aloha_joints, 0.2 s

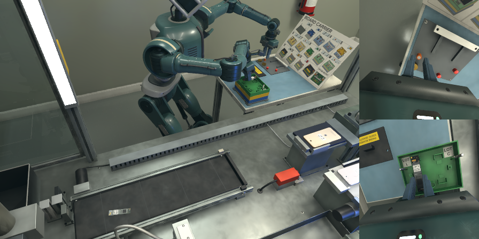R joints 96 1 -99 100 -103 69 58, 384 132 76, 24 24 -94, 71 -71 0, 19. L joints 96 80 -109 87 92 -76 -118, 417 513 17, 1 -1 -100, 82 -57 1, 21. Torso joints 345. Base. Camera 555 -1099 894, -31 65 -69, 90 43 -1
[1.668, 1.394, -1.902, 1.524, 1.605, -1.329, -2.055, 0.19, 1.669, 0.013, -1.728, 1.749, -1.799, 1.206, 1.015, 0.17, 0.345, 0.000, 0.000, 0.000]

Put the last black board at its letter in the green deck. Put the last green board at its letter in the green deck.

[1.668, 1.394, -1.902, 1.524, 1.605, -1.330, -2.054, 0.19, 1.666, 0.014, -1.731, 1.750, -1.803, 1.204, 1.018, 0.12, 0.345, 0.000, 0.000, 0.000]
